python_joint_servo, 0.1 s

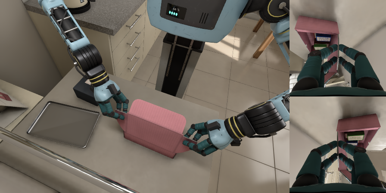R joints 92 61 -119 119 81 -27 -109, 445 -112 150, 27 57 -78, -95 27 -13, 0, tips 18 -6 131, 19 7 131, -19 8 130, -19 -5 130. L joints 17 56 -31 118 74 -60 -131, 448 147 153, 26 -58 -77, 96 25 13, 0, tips 18 8 131, 19 -6 130, -19 -7 131, -19 7 130. Torso joints 732. Base. Camera 684 50 666, -56 -17 -81, -37 93 5
right.servo_j([1.602, 1.068, -2.070, 2.085, 1.419, -0.479, -1.908])
right.gripper.move(0.000)
right.move_thumb(0.018, -0.006, 0.131)
right.move_index(0.019, 0.007, 0.131)
right.move_middle(-0.019, 0.008, 0.130)
right.move_ring(-0.019, -0.005, 0.130)
left.servo_j([0.291, 0.973, -0.548, 2.058, 1.296, -1.052, -2.293])
left.gripper.move(0.000)
left.move_thumb(0.018, 0.008, 0.131)
left.move_index(0.019, -0.006, 0.130)
left.move_middle(-0.019, -0.007, 0.131)
left.move_ring(-0.019, 0.007, 0.130)
torso.move(0.732)
base.move(0.000, 0.000, 0.000)

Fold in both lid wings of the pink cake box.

right.servo_j([1.354, 1.112, -1.889, 2.269, 0.638, -0.645, -0.967])
right.move_thumb(0.019, 0.015, 0.118)
right.move_index(0.019, -0.024, 0.110)
right.move_middle(-0.019, -0.021, 0.112)
right.move_ring(-0.019, 0.023, 0.111)
left.servo_j([0.094, 0.986, -0.497, 2.254, 0.881, -0.939, -1.724])
left.move_thumb(0.018, -0.013, 0.118)
left.move_index(0.019, 0.021, 0.112)
left.move_middle(-0.019, 0.024, 0.110)
left.move_ring(-0.019, -0.021, 0.112)
